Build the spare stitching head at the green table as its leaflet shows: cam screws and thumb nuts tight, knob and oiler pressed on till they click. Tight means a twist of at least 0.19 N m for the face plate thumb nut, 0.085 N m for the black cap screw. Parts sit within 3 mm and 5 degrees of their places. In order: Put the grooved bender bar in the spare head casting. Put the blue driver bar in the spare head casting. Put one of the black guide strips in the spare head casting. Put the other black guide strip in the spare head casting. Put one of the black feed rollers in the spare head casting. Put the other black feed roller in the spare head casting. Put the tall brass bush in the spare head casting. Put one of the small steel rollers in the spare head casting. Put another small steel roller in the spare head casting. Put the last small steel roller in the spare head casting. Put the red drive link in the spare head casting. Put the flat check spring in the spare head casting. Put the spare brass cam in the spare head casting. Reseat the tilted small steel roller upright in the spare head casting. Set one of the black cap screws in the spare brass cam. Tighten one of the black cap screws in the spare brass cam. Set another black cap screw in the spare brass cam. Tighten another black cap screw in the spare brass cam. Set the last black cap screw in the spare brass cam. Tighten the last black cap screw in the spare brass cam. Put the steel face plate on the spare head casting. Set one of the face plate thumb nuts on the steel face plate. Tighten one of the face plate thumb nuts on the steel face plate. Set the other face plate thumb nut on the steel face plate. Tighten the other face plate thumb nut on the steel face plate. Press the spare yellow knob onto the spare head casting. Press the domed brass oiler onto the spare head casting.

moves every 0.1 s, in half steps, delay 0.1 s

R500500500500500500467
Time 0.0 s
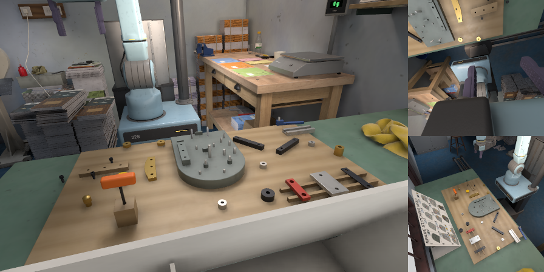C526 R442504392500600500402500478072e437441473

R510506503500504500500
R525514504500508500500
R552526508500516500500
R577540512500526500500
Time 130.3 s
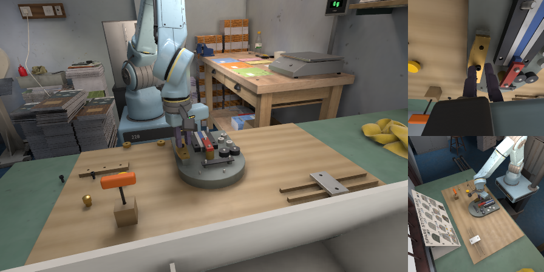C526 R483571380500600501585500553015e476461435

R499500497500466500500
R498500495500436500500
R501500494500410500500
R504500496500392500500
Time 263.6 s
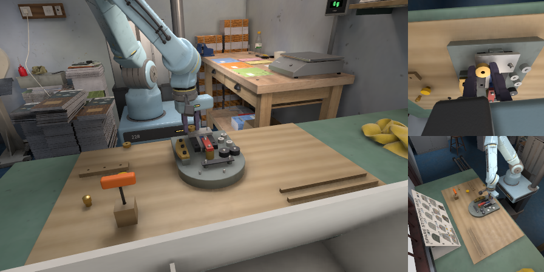C526 R486571403500600501593500536022e430463418

R499502506499582502500
R500502509499598502500
R502502510499606502500
R504502509501608503500e530486521
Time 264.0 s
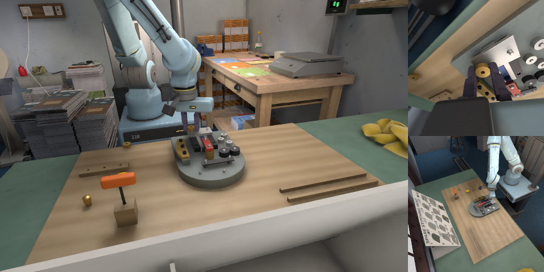C526 R486571405500600501596500472022e435460422

R507502508501610503500
R508502506501612503500
R509502504499610502500
R510502503499610502500
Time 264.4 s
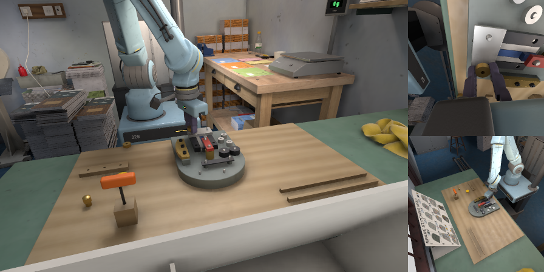C526 R488571406500600501544501410022e441457427

R512502499501610503500
R513502497501610503500
R511502496501610503500
R510502494502610501500
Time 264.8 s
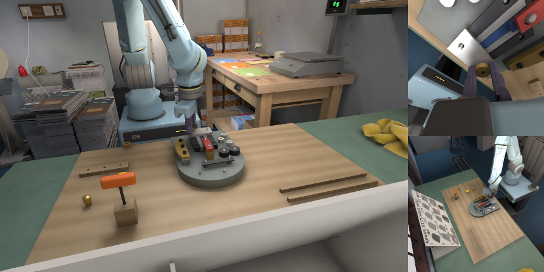C526 R490571406500600501463501407022e449455432

R509502491500608500500
R507502490501610503500
R504502488501610503500
R502502487499610502500
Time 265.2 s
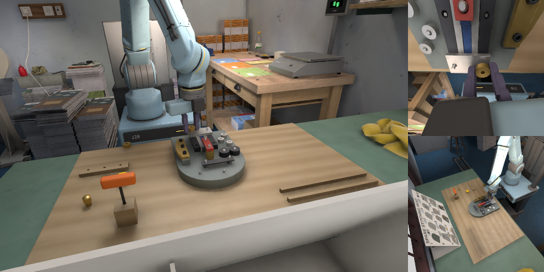C526 R491571405500600501406500465022e456454435

R499502488499610502500
R497502487499608502500e521502508
R495502488501608503500
R494502490501610503500
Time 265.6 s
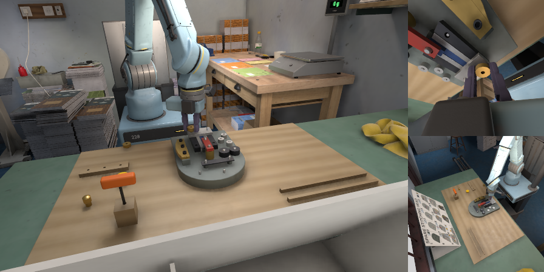C526 R491572402500600501411500545022e461454438

R491500491501610503500
R490500493499610502500
R489500495501610503500
R490500497501608503500
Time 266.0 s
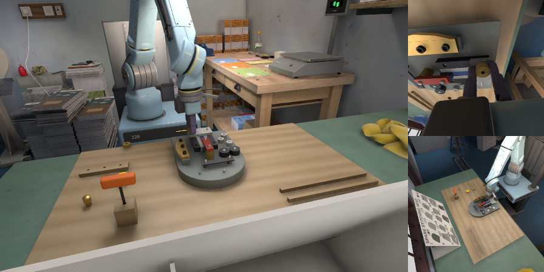C526 R490572401500600501474499596022e466454441

R491500500499592502500
R493500501499572502500
R496500500501542503500
hold
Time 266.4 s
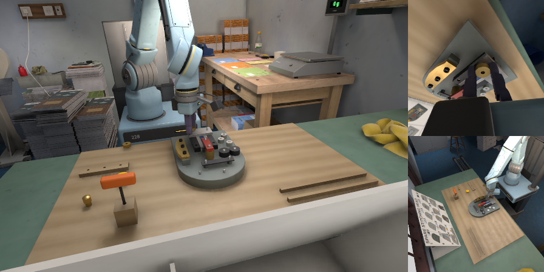C526 R488572401500600501536499593022e471454444

R499500497500502500500
hold
hold
R501500498500498500510
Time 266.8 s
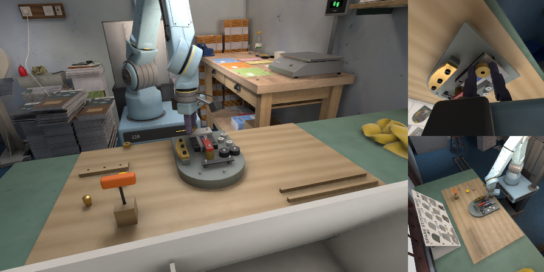C526 R488572401500600502539499592022e471455445

R501500498500498500507
hold
hold
R500500500500496500500
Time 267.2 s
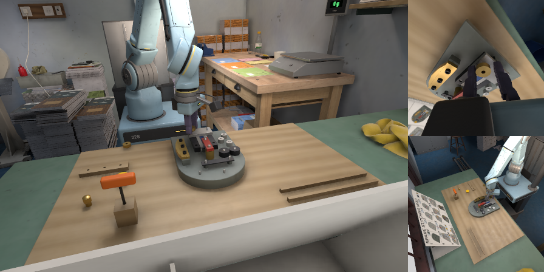C526 R488572401500600502538499592029e471455445

R501498498498474499500
R503496495498446499500
R507498495498420499500
R513500497500400500500
